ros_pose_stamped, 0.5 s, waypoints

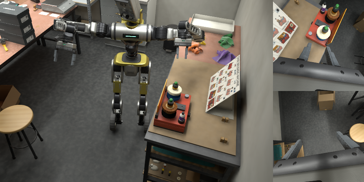R 441 -398 351, 55 -15 -82, -26 -97 0, 110. L 289 359 335, 57 1 -82, 2 -100 0, 45. Base. Camera 1642 97 1232, -74 -2 -67, -6 100 3
right_pose: {position: {x: 0.4412, y: -0.3985, z: 0.3506}, orientation: {x: 0.946, y: -0.123, z: 0.298, w: 0.039}}
right_gripper: {position: 0.1100}
left_pose: {position: {x: 0.2886, y: 0.3586, z: 0.3353}, orientation: {x: -0.954, y: -0.011, z: -0.298, w: 0.004}}
left_gripper: {position: 0.0446}
base: {forward: 0.0000, left: 0.0000, turn_left: 0.000}

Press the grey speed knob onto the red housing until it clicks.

finished: true
